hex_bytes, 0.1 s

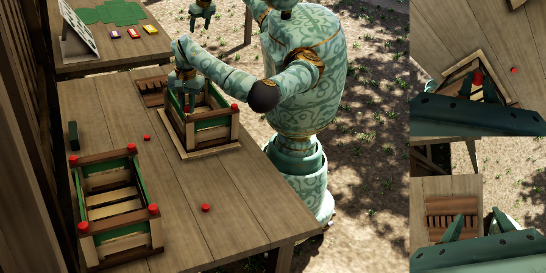R -26 639 1730, -15 96 23, 86 1 52, 66. L -59 681 1102, 0 100 0, -91 0 42, 22. Base. Camera 869, 0 59 81, 100 0 0

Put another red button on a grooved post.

80080080080080080066D7E07FA814800800800FFF800800800
